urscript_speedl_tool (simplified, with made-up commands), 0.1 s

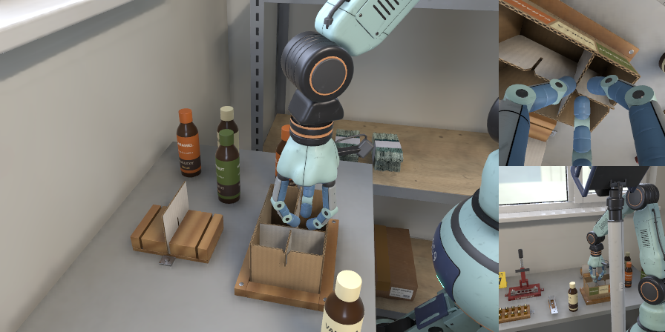R 85 423 512, 0 100 2, -27 2 -96, 15, tips 0 -16 147, 13 8 147, -13 8 146. Base. Camera 1399, -1 54 84, 100 1 0

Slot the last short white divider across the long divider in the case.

speedl(in_tool([-0.205, 0.023, -0.038, 0.00, 0.02, 1.19]), a=5)
rq_move(219)
set_thumb([0.000, 0.000, 0.000])
set_index([0.000, 0.000, 0.000])
set_middle([0.000, 0.000, 0.000])
set_base([0.000, 0.000, 0.00])
